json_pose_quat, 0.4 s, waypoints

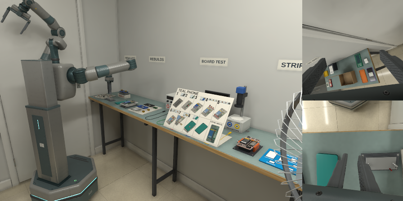R 492 -218 927, 0 0 -100, 60 80 0, 25. L -22 335 1539, -19 64 -75, 64 -49 -59, 128. Base. Camera -1104 -1292 1345, 90 34 -26, 36 -93 0
{"right": {"position": [0.492, -0.218, 0.927], "rotation": [0.002, -0.318, -0.948, 0.002], "gripper": 0.025}, "left": {"position": [-0.022, 0.335, 1.539], "rotation": [0.355, -0.864, -0.356, -0.036], "gripper": 0.128}, "base": [0.000, 0.000, 0.000]}

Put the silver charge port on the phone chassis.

{"right": {"position": [0.561, -0.061, 0.925], "rotation": [-0.002, -0.378, -0.926, 0.000]}}
